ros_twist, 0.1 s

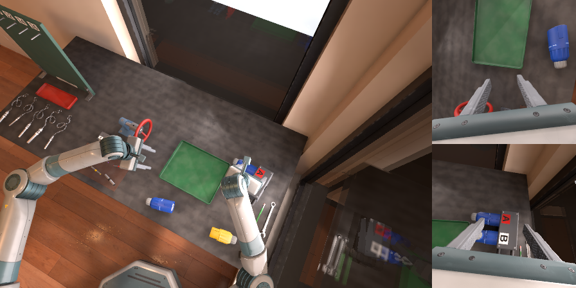R 805 -416 196, 51 -26 -82, -30 -95 11, 98. L 750 38 158, 24 -20 -95, -97 -6 -24, 66. Camera 472 -341 1199, 38 10 -92, 28 -96 1

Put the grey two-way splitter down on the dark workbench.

finished: true
